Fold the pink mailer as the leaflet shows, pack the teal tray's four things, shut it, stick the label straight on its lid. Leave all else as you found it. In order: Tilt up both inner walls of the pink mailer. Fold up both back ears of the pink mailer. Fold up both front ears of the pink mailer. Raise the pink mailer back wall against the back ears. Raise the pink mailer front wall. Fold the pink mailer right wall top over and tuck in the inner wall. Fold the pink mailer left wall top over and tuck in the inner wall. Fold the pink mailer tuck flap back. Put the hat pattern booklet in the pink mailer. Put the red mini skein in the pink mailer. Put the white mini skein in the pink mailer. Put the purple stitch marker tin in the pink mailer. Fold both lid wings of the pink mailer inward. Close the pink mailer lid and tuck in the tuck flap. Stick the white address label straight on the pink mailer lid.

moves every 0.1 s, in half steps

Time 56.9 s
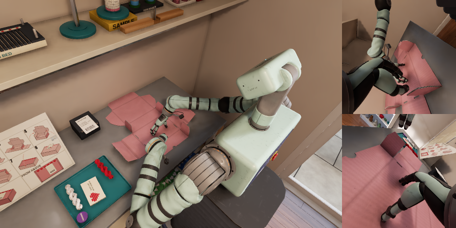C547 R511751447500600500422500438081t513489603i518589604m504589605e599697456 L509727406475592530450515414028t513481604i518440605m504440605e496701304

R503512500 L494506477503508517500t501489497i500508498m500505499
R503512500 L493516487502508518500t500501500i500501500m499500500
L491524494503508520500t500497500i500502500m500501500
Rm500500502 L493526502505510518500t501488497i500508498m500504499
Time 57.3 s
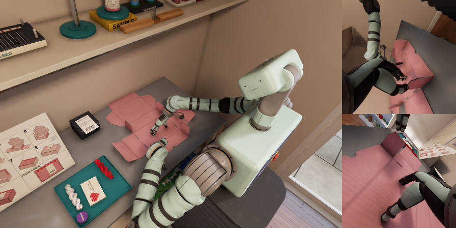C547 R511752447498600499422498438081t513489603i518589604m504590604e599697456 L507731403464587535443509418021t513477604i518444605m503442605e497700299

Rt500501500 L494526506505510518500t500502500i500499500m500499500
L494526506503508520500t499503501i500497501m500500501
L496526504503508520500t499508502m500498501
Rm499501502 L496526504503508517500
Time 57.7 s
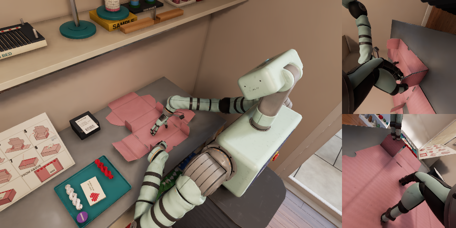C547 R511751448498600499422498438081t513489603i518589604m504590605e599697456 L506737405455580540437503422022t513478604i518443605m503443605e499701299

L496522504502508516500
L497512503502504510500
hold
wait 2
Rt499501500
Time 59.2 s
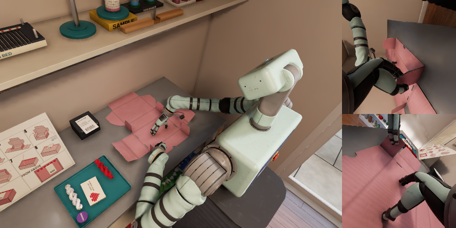C547 R511751448498600499422498438081t513493603i518589604m504590606e599697456 L505739406451577542435500424023t513478604i518443606m504443605e500702299

Rt501503501
Rt501502500
Rm498502500
hold
Rt500501500
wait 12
Rm499501501
hold
hold
hold
hold
hold
hold
hold
hold
hold
Rm498502502
hold
hold
Rt500497501
Rt499496500
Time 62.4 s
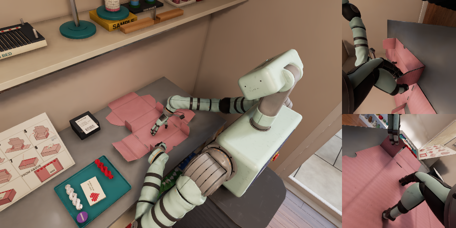C547 R511751447498600499422497438081t513492603i518589604m503589606e599697456 L505739406451577542435500424023t513478604i518443606m504443605e500702299

Rm499502500
hold
Rt500499500 Lt500498500i500502500m500502500
Rt500499500 Lt500494500i500506500m500505500
Rm498503500
Lt500495500i500506500m500505500
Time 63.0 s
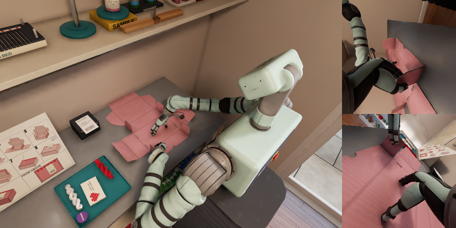C547 R511751447498600499422498438081t513489603i518589604m503589606e599697456 L505739406451577542435500424015t513474604i518447606m504447605e500702299

Lt500496500i500506500m500505500
Lt500496500i500506500m500505500
Lt500496500i500506500m500505500
Lt500495500i500506500m500505500
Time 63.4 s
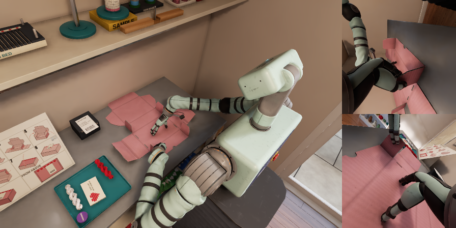C547 R511751447498600499422498438081t513489603i518589604m503590605e599697456 L505739406451577542435500424004t513470605i518454606m504452605e500702299

Lt500495500i500505499m500505500
Lt500498500i500503499m500503500
Lt501493498i500506498m500501499
Lt501486494i499509496m500503497
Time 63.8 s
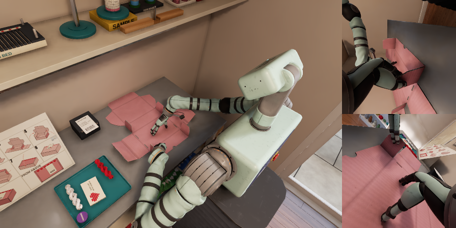C547 R511751447498600499422498438081t513489603i518589604m503590605e599697456 L505739406451577542435500424000t513469605i518456606m503455606e500702299

L499498501499500499500t502480491i499513494m500505496
Rt500499499m499503500 L492492506490500487500t502482492e476490519
L480486514478500473500t502481492i497514494m501506497e446474542
L474486524465500461500m501505498e422454566
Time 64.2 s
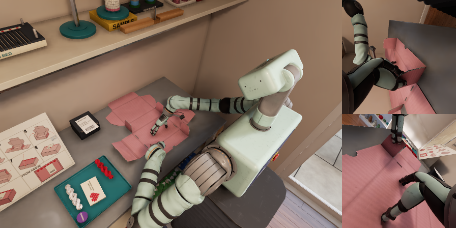C547 R511751448498600499422498438081t513489603i518589604m503591605e599697456 L504738407459584535435500424000t514468604i523458605m503456604e494700304

L469486529457500453500e417442583
Rm500500501 L464490535455500448500e428442592
Rt501501500 L461494537455500448500e448452597
Rt501502501m501498502 L462500539460500453500e469468595
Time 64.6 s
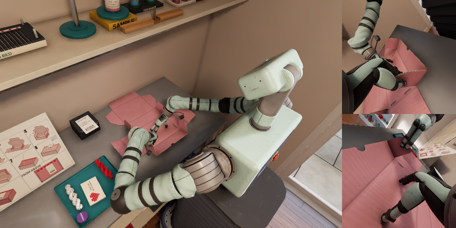C547 R511752448498600499422498438081t513489602i518589604m501593604e599697456 L498737413494600505435500424000t514467604i520458605m504456604e479688323

Rt501503501m502497502 L464508537467500460500
Rt501504501m502496502 L468516533480500475500
Rt501504501m502495502 L474522527
Rt501505501m502494502 L479526522500500503500
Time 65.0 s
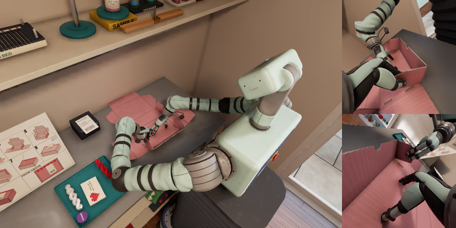C547 R511752448498600499421498438081t513490603i518589604m502593604e599697456 L492739419514598489435501424000t514467604i520458605m504455605e478686338

Rt501505501 L483528517503500506500
Rt501506501m503493502 L487522510503498506500
Rm503492502
Rt500504501
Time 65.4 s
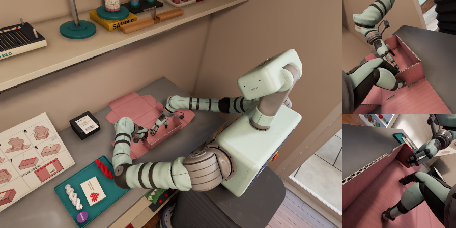C547 R510752448499600499421499438081t514492603i518589604m502593604e599697456 L489743422511599490435500424000t513467604i520458605m504455605e480687340

Rt500503500m503491502
Rt500502500m503490503 Lt503481492i496513494m500507496
Rm503490503 L501504499
Rm503489503
Rt499502500
Rm503489502 Lt502489496i497507497m500504498
Rm503488502 Lt500499500i500501500m500501500
Lt500501500i501499500m500499500
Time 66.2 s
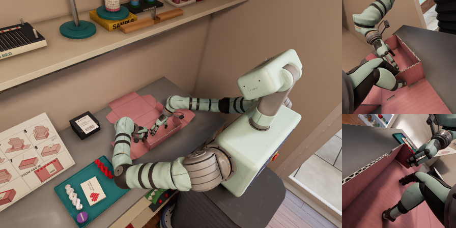C547 R510751448498600499421498438081t514493603i518589604m503592605e599697456 L489743422511599491435500424000t513468604i519458606m504454606e480687340

Rm503488502 Lt500501500i501499500m500498500
Rm503487502 Lt500502500i500498500m500497500
Li501494501m500497500
Lt500507499i502486500m500492500
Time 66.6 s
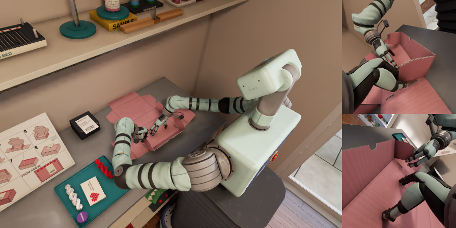C547 R510751447498600499421498438081t514493603i518589604m503591605e599697456 L489743422511599491435500424003t513471605i519458605m504452606e480687340

Rm503487502 Lt500509499i500483499m500491499
Lt500507500i499488499m500493500
Rm503486502 Li498494499
Rt499501500 Li498499500
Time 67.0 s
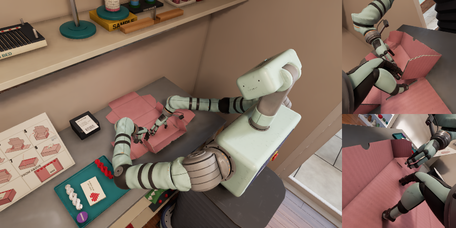C547 R510751447498600499421498438081t513493603i518589604m504590605e599697456 L489743422511599491435500424022t512478604i520443605m504444605e480687340

hold
L504484496
Rm501492502 L514456486
Rt500499501m500495502 L507438493501500501500
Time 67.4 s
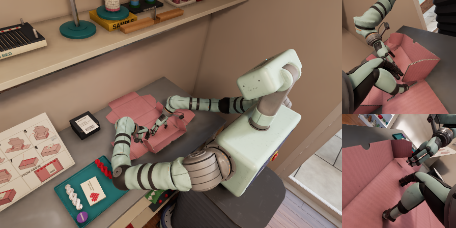C547 R510751447498600499421498438080t513494603i518589604m505584605e599697456 L490739421511599491435500424023t513479605i518443605m504443605e478685338

Rt500496501m500497502 L480438517503502503500
Rm500498502 L457446542504502504500
Rt500497500m500499502 L447462555504500504500
Rm500500502 L442476560504498504500
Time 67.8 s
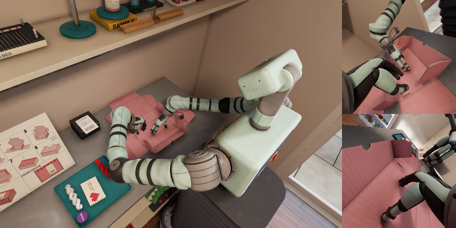C547 R510751447498600499422498438081t513490603i518589604m505584605e599697456 L483728428508599493435500424023t513479605i518443605m504443605e476679344

Rm499501502 L440486562504500507500
Rm499502502 L442500560506500508500
Rm499503502 L443516559507500507500
Rm499504501 L453530549504500507500
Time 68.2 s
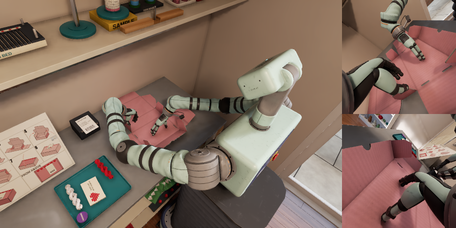C547 R511751448498600499422498438081t512489603i518589604m505585606e599697456 L471728440504600497435500424023t513479605i518443605m504443605e480675362

Rm498505501 L471542530504500507500
Rm498505500 L483548517
Rm498506500 L492540506501498504500e555466578
Rm498506500 Le535476548
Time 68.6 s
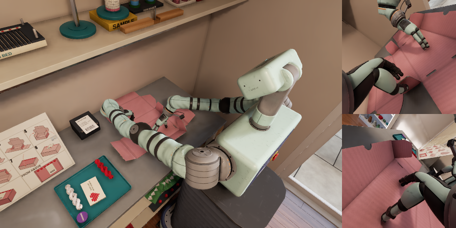C547 R511751448498600499422497438081t512489603i518589604m504587606e599697456 L465738446502600500435501424023t513479605i518443605m504443605e491669379

Rm498506500 L500504497500500503500
Rm498506500
Rm498506500
Rm497507500 L499498499
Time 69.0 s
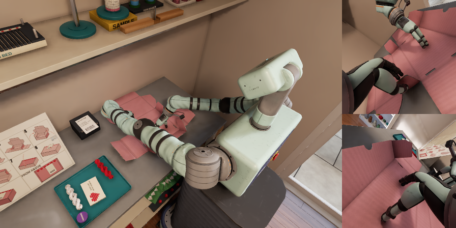C547 R511751448498600499422498438081t512489603i518589604m504587606e599697456 L465738446501600500435500424023t513479605i518443605m504443605e492668381

L499498499501500501500
R500516497t501500500m497508500 L493502502507502507500e474530458
R501518499 L492504500513504515500
R500520497 L494504497512504514500
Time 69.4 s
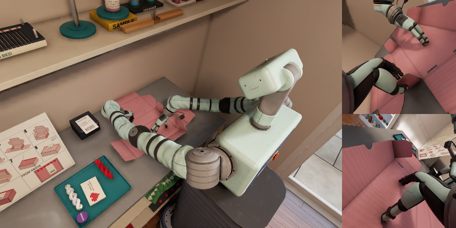C547 R511752448497600499422497438081t513490603i518589604m503591605e599697456 L464739447494600504434499425023t513479605i518443605m504443605e487674373

hold
L499500499503502500500
Rm498504500
hold
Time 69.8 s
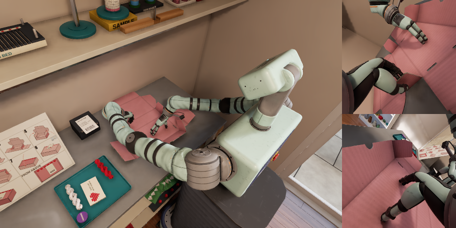C547 R511752448497600499422497438081t513489603i518589604m503592605e599697456 L464739447492599507433500426023t513479605i518443605m504443605e486675370

Rm498503500
Rm498502500
Lt500495500i500503500m500504500
R503518500t499500500 Lt500494500i500504500m500505500
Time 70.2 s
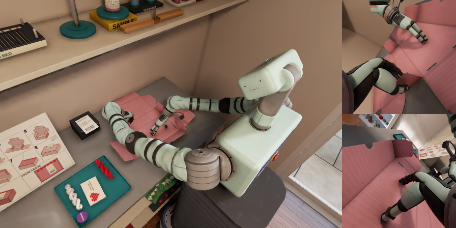C547 R511752447498600499422498438081t513489603i518589604m503592604e599697456 L464739447492599507433500426022t513478605i518443605m504443605e486675370

Rm499501502 Lt500494500i500504500m500506500
Lt500494500i500504500m499506500
Rm499500502 Lt500495500i500504500m499506500
Lt500495500i500504500m500506500
